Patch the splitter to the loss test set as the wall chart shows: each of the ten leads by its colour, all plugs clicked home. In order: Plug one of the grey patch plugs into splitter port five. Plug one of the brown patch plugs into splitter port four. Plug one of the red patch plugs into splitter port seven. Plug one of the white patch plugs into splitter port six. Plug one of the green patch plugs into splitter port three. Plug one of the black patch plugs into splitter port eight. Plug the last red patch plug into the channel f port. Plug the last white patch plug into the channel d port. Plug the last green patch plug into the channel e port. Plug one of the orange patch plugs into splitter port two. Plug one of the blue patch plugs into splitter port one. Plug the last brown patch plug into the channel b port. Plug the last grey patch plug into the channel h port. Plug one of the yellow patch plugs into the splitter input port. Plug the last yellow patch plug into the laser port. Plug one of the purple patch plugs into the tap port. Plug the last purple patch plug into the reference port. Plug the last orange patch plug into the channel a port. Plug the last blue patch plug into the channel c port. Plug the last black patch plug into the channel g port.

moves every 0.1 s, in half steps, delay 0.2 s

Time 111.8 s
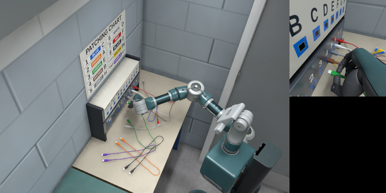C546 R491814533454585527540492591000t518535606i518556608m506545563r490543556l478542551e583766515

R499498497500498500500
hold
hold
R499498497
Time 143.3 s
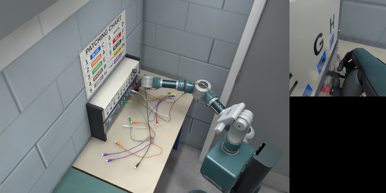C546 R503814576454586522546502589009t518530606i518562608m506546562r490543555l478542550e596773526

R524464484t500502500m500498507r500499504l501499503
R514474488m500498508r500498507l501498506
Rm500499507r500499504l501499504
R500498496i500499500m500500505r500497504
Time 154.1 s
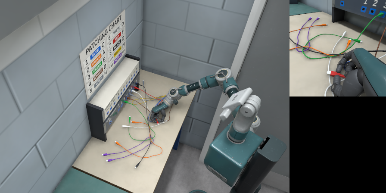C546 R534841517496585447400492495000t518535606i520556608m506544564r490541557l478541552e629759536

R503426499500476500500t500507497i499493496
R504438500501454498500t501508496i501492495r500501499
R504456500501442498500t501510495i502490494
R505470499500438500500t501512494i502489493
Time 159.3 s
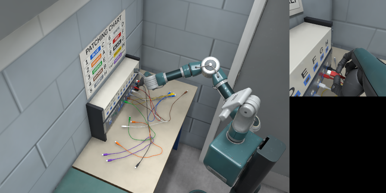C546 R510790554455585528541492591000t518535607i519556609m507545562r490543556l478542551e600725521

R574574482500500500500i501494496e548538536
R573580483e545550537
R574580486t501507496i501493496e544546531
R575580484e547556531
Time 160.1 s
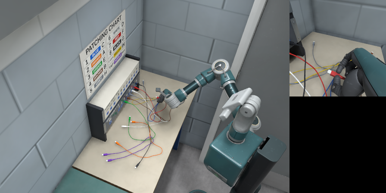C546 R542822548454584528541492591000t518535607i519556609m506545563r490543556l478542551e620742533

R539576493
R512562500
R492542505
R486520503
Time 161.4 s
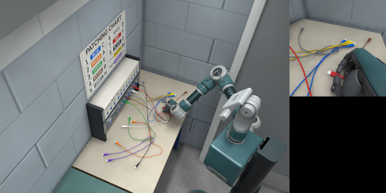C546 R549840547454584528541491591000t518535606i518556609m506545563r490543556l478542551e620753535

R499500497
hold
hold
R501500498
R499498497
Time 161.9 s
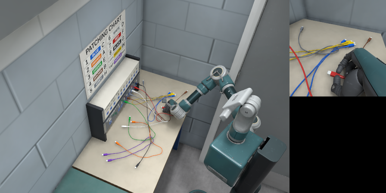C546 R549840547454584528541492591000t518535606i518556609m506545563r490543556l478542551e620753535

hold
hold
hold
Rt500505498i501495497
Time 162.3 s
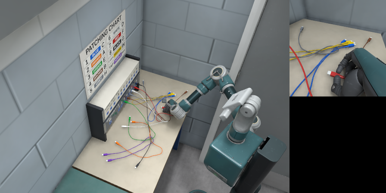C546 R549840547454584528541492591000t517535607i519556609m506545563r490543556l478542551e620753535

Rt500501499i500498499
Rt500499500i500501500
Rt500498500i500502500
Rt500498500i500503500
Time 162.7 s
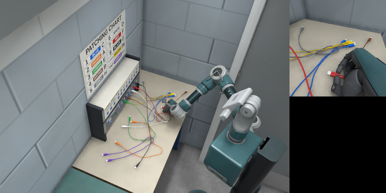C546 R549840547454584528541492591001t517535607i518556609m506545563r490543556l478542551e620753535

Rt500497500i500503500
Ri499504500m500499503r500499502l500499502
Rt501500500i499503499m500500506r500499504
R501500498t500501500m500500506r500497505l501498505
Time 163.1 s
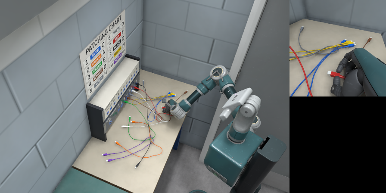C546 R549840547454584528541492591005t517532606i518559609m506545563r490543556l478542551e620753535

R501504498m500500506r500499506l501497504
R501506498m500499505r500500504l501498505
Rr500500504l500499504
Rr500500502l500500502
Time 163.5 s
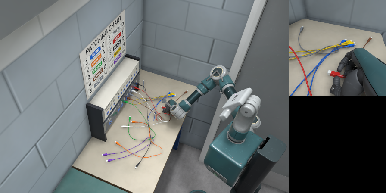C546 R549841547454584528541491591006t518533606i518562608m507544570r490540561l478540555e620753535

Rm500500501r500500502l500500501
Rr500500501
hold
hold
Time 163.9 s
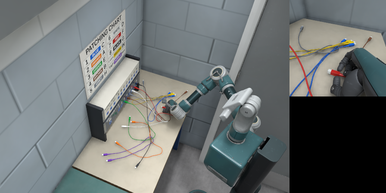C546 R549841547454584528541492591005t518533606i518562608m507543573r490541565l478539559e620754535

Rt499501501i500498500m500500501
Rt500504501i501495500
hold
Ri501495500
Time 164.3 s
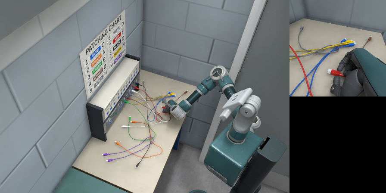C546 R549841547454584528541492591005t518533606i518561608m507543574r490540566l478539559e620754535

Rt499500499i500498499
Rt500503497i501496497m500500498r500500498l501501499
Rt500506496i501493496m500500497r500500497l501501497
Rt500508496i501492496m500500497
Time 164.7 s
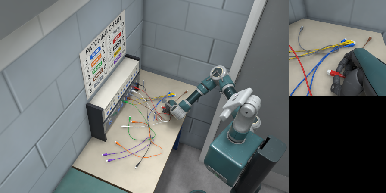C546 R549841547454584528541492591001t518535607i519558608m507543574r490540566l478539559e620754535

Ri501493497m500500497r500500497l501500497
Rm500500497r500500497
Rm500500497l500500498
Rm500500497r500500497l500500498
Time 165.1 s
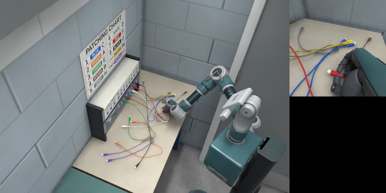C546 R549841547454584528541492591000t518535606i519556607m507543570r490540562l479540556e620754535

hold
Rm500500497r500501497l500501498
hold
Rm500500497l500501498
hold
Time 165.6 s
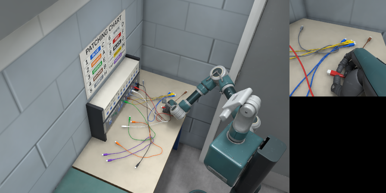C546 R549841547454584528541492591000t518536606i519556607m507543565r490541557l479541552e620754535

Rm500501498r500501499l500501499
hold
R499498497t501510495i502491495r499502499
R501494498t501513493i502488493m500501500
R501484498
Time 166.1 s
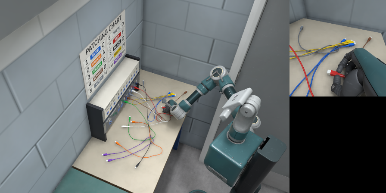C546 R549841547455584528541492591000t518536606i519556607m507544563r490542556l478542551e620754535

R499468497t501509496i500492496
R498450496t501506498i499495498
R493428496
R484412500t501506497
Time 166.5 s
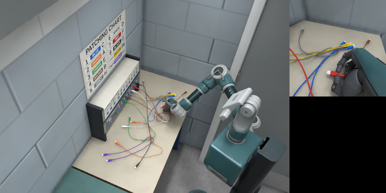C546 R549837547454584528541491591000t517536606i520556607m507545563r490543556l478542551e621752535

R468408502
R457408502e488450488
R450408502
R450408502
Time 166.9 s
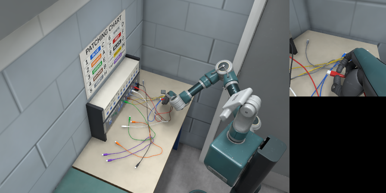C546 R543816548454584528541492591000t517536606i519556608m507545563r490543556l478542551e623740533

R449410504
R444412504
R436420506
R426430507500500500500
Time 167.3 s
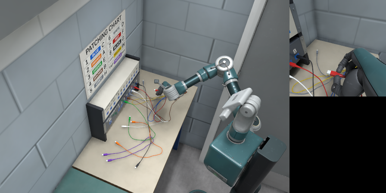C546 R533800549454584528541492591000t517535606i519556608m507545563r490543556l478542551e620733531

R414444507i501494497
R410460509t501508496
R418482516500500500500t502509495i502492495
R431500521t502511494i502491495
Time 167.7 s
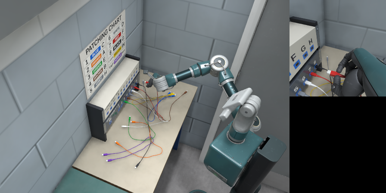C546 R514785552455585528541492591000t517535607i519556608m507545563r490543556l478542551e605728525

R456512522t502512493i502490494
R478516517t502514492i501488493
R492510509
Rt501509495i499492495
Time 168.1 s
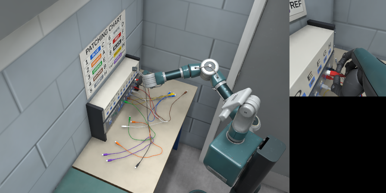C546 R503787557455585527541492591000t518536606i522556608m507545563r490543556l478542551e596732522

Rt501506497i498494497
hold
Ri500495497
hold
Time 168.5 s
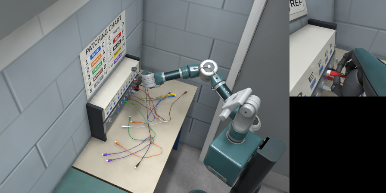C546 R503788557455585528541492591000t518535607i519556608m507545563r490543556l478542551e596733522

hold
R491502504497506498500
R480506509494510499500
R482506506494508499500
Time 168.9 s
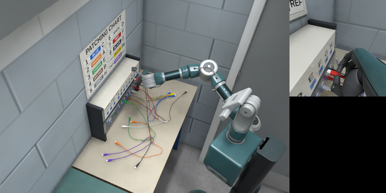C546 R503788557455585528541492591000t518535606i519556608m507545563r490543556l478542551e596733522

R494502499
hold
hold
hold
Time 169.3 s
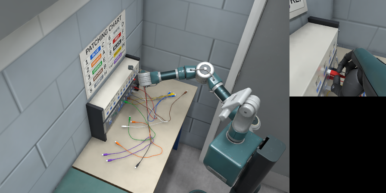C546 R500789559457586527545495589000t518535606i519556608m507545563r490543556l478542551e591735519

hold
hold
hold
R498498496
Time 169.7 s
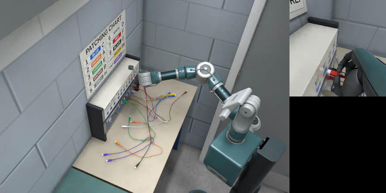C546 R500789559457586527545495589000t518535606i519556608m507545563r490543556l478542551e591735519

R496498495
R496498495
R496498495
R495498497
R494498499
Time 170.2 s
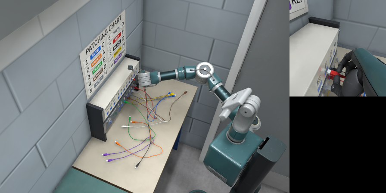C546 R499789558457586527545495589000t518535606i519556608m507545563r490543556l478542551e591735519

R496498500
R496498500
Rt501508496i501494497
Rt501509495i501493496
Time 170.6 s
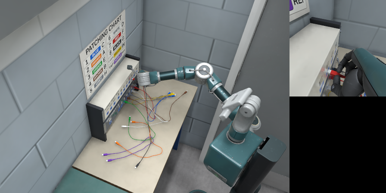C546 R498788559457586527545495589000t518535606i519556607m507545563r490543556l478542551e590735518

Rt502511494i502491495
Rt502512494i502490495
Rt502515491i502487492
R497498498t503521487i503481487
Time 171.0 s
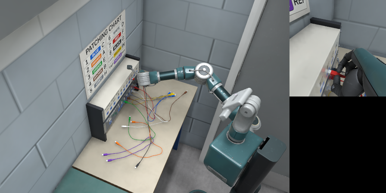C546 R498788559457586527545495589000t518535606i520556607m507545563r490543556l478542551e589735518

R495498497500502500500t503521486i503481486
R494500499500504500500t504522486
R493500500t504522485
R493500500500504500500
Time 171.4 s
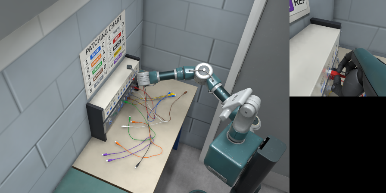C546 R498788559457586527546495589000t517536606i519556608m507545563r490543556l478542551e589736518

R493500500
R491500499500504500500
R490500501
R488500500
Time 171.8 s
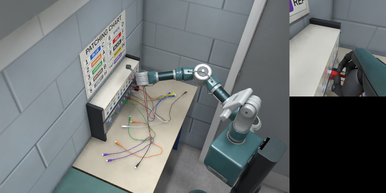C546 R497788559458586528548495587000t517536606i519556608m507545563r490543556l478542551e587736517

R488500500
R491500499
R492498498
hold
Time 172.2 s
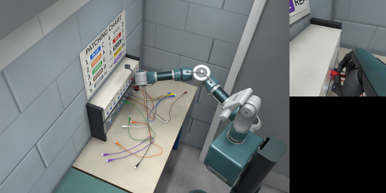C546 R496788560458586529549495587000t517536606i519557608m507545563r490543556l478542551e586737516

R492498498
hold
hold
hold
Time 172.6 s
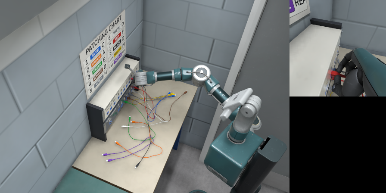C546 R496788560458586529549495587000t517536606i518557608m507545563r490543556l478542551e585737516

R494498499
hold
R497498498
R498498499
R501498498
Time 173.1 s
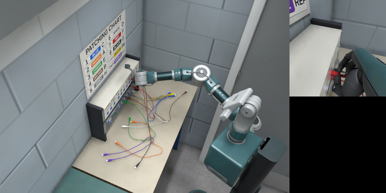C546 R496788560458586529549495587000t517536606i518557608m507545563r490543556l478542551e586737516

R502498497
hold
hold
R500498496507500497500t504517490i503484490
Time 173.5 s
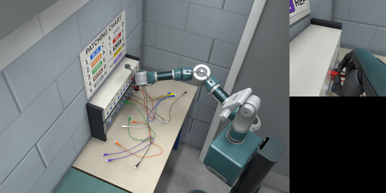C546 R496788560458586528549495587000t517536606i519557608m507545563r490543556l478542551e586737516

R500498496513500494500t501506497i501494497
R499498497514500492500t500499500i500501500
R499498497511502493500
R500498496508502495500t500498500i500502500
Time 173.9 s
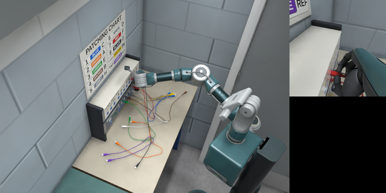C546 R496788560461585534548488587000t517536606i519557608m507545563r490543556l478542551e585736515

R501496494505500496500t500497500i499502499
R511482490t500496500i499503499
R519470481t500498500
R519482460499494502500i500502500m500499504r500498503l500499503
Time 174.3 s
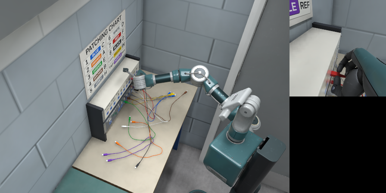C546 R496787560463585538548483586004t517533606i518559608m507545563r490543556l478542551e584736514

R511508439499486502500m500499506r500497504
R500538427499482502500t501500500m500500506r500498507l501498506e511494504
R491556422497478501500m500500506e497506501
R488566420497478501500m499499505r500500504l500500503
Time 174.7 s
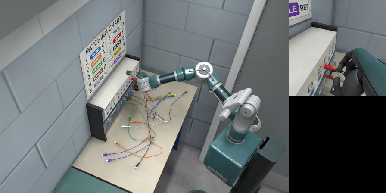C546 R500786551460585535543483589006t517532606i518562608m507544567r490541559l478541554e588732516

R487568422496478502500m499499504l500500502
R487566422496478502500r500500502
R487566422495478501500m500500501
R485566421495478501500l501500501
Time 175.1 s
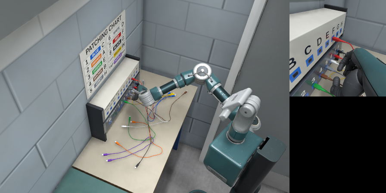C546 R496802532453585525526486595006t518532606i518562608m506543573r490540565l478539558e587736516

R487566422497478501500
R487566422497478501500
R489568426497478501500
R492570444497484501500
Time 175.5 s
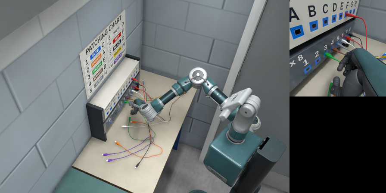C546 R493816515450585515511489599006t518532606i518562608m506543574r490540566l479539559e582742514

R495570466497490501500
R498558485e493554500
R499540495e500550504
R500520500e502530504
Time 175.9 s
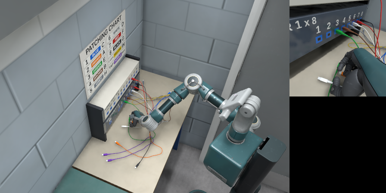C546 R492831507449585509502491600006t518532606i518562608m506543574r490540566l479539559e578752513

Re501516503
R501498498
hold
Rt500499500i500502500
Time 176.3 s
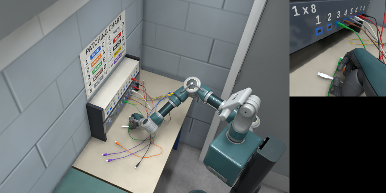C546 R492833507448585509502491600006t518532606i518562608m506543574r490540566l479539559e579756513

R494502499492498498500
R486506501483496494500
R480510502474494489500
R476510502470494489500
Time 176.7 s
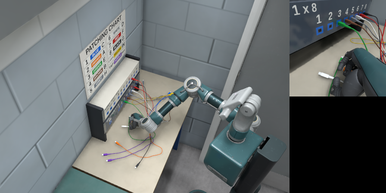C546 R490834507450587503501497600008t518531606i518564608m506543574r490540566l479539559e579757514

R475510503470494489500
R477512503474492489500
R484520500481494493500
R492526498489496496500
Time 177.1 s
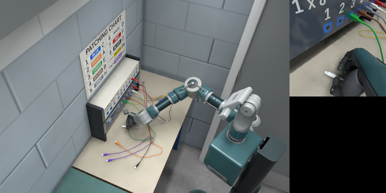C546 R485837507458589482497519598008t518531606i518564608m506543574r490540566l479539559e580759514

R497518498
hold
Ri499500501
hold
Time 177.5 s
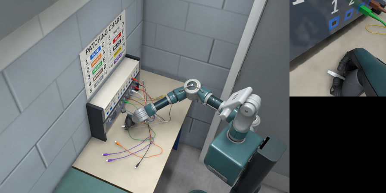C546 R484840507460589477496524597008t518531606i518563607m506543574r490540566l479539559e579762514

R502504497t500503500i500498501
Rt500505500i500496500
Ri500495500
Ri500495500
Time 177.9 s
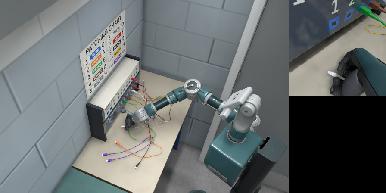C546 R484840507460589477495523597006t518532606i518562608m506543574r490540566l479539559e579762514

Rt500497500i501495500
Ri500499500
Rt500500499i500499499m500500499r500500499l500500499
Rt500503499i500499499m500500497r500500497l500500498
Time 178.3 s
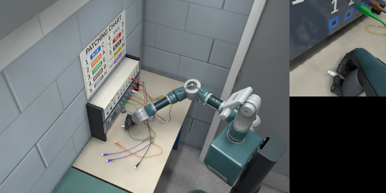C546 R484841507460589477495523597002t518533606i519557608m506543574r490540566l479539559e580762514

Rl500500497
Rm500500497r500500497
Ri500498500m500500497r500501498l500501498
Rr500501498
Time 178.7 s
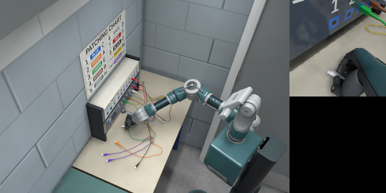C546 R484841507460589477495523597001t518534606i519557607m506543571r490540563l478539556e580762514

hold
hold
hold
R501504494507502504500
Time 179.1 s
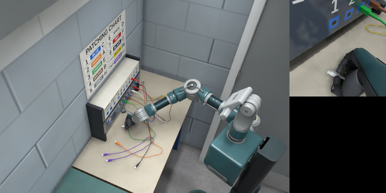C546 R484840507460589477495524597001t518534606i519557608m506543568r490541561l478540555e580762514

R501504494515502507500
R501504491519502507500
R501504491520502505500
R502504489519500507500
